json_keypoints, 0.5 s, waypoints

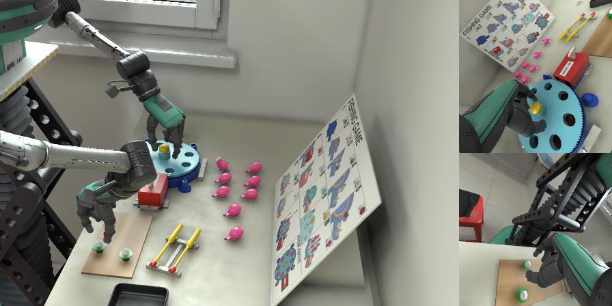R 253 -183 835, 1 1 -100, -89 46 0, 20, tips 15 22 125, 15 71 126, 6 44 74, -10 40 66, -21 39 60. L 304 161 833, 0 1 -100, -93 38 0, 29, tips 15 -16 124, 16 -77 126, 6 -43 73, -10 -40 64, -22 -40 57. Base. Camera 597 -1025 1549, -9 86 -51, 99 14 5
{"right": {"points": [252.2, -184.2, 954.5, 270.7, -192.5, 834.5, 235.1, -173.9, 834.5], "thumb": [15.1, 22.2, 124.7], "index": [15.3, 71.0, 125.5], "middle": [6.1, 43.9, 74.1], "ring": [-10.0, 40.1, 66.1], "little": [-21.5, 38.7, 59.9]}, "left": {"points": [304.7, 160.8, 952.6, 281.7, 170.6, 832.7, 327.0, 152.2, 832.5], "thumb": [15.2, -16.4, 124.5], "index": [15.6, -77.1, 125.5], "middle": [5.9, -43.5, 72.8], "ring": [-10.2, -39.9, 63.5], "little": [-21.8, -40.0, 56.7]}, "base": [0.0, 0.0, 0.000]}

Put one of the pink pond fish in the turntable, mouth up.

{"right": {"points": [252.2, -184.7, 955.1, 270.5, -193.1, 835.1, 234.7, -174.8, 835.1], "thumb": [15.1, 22.4, 124.7], "index": [15.0, 71.2, 125.5], "middle": [6.1, 43.9, 74.2], "ring": [-10.0, 40.2, 66.3], "little": [-21.2, 38.7, 60.0]}, "left": {"points": [308.2, 160.9, 973.5, 285.1, 171.0, 853.6, 330.6, 152.0, 853.4], "thumb": [14.9, -16.8, 124.5], "index": [15.6, -76.8, 125.5], "middle": [6.5, -43.2, 74.1], "ring": [-10.1, -39.9, 65.5], "little": [-21.6, -39.9, 58.3]}, "base": [0.2, 0.0, 0.000]}
